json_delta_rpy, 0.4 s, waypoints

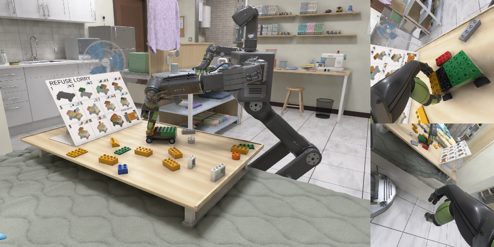R 233 -355 282, 0 0 -100, 64 77 0, 31, tips 15 24 125, 23 70 126, 6 70 125, -10 40 67, -22 39 60. L 513 325 165, 25 2 -97, -3 100 2, 58, tips 14 -10 124, 23 -83 125, 6 -84 125, -10 -43 56, -22 -42 51. Base. Camera 359 1440 529, 0 -96 -29, -100 0 0

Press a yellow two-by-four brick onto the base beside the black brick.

{"right": {"position": {"x": 1.1, "y": 0.5, "z": 0.0}, "rotation": {"roll": -0.1, "pitch": 0.0, "yaw": 0.0}, "thumb": {"thumb_x": -0.3, "thumb_y": -0.8, "thumb_z": 0.1}, "index": {"index_x": -0.1, "index_y": -0.6, "index_z": -0.4}, "middle": {"middle_x": 0.0, "middle_y": -0.3, "middle_z": 0.3}, "ring": {"ring_x": 0.0, "ring_y": 0.0, "ring_z": 0.1}, "little": {"little_x": 0.3, "little_y": 0.0, "little_z": 0.2}}, "left": {"position": {"x": 0.9, "y": 1.9, "z": -0.4}, "rotation": {"roll": 0.5, "pitch": 0.0, "yaw": 0.0}, "grip": 0.63, "thumb": {"thumb_x": 0.1, "thumb_y": 2.1, "thumb_z": 0.0}, "index": {"index_x": 0.0, "index_y": -2.3, "index_z": 0.0}, "middle": {"middle_x": 0.1, "middle_y": -2.3, "middle_z": 0.0}, "ring": {"ring_x": -0.5, "ring_y": 0.5, "ring_z": 0.1}, "little": {"little_x": 0.6, "little_y": 0.4, "little_z": 0.4}}, "base": {"forward": 0.2, "left": -0.2, "turn_left": 0.0}}
